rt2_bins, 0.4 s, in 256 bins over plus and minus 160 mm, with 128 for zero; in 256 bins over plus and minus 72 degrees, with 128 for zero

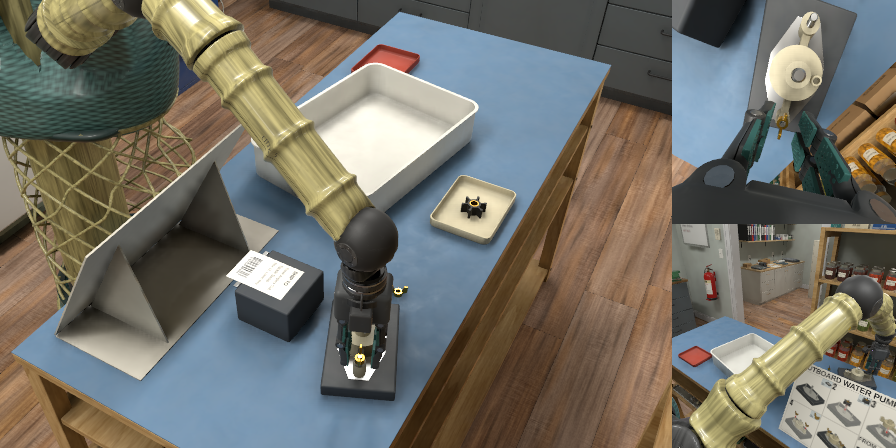R 737 -767 92, 0 0 -100, 100 2 0, 34. Base. Camera 798 -1484 989, -11 74 -67, 99 14 0

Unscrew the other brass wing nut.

0 128 128 131 128 128 103 178 128 128 128
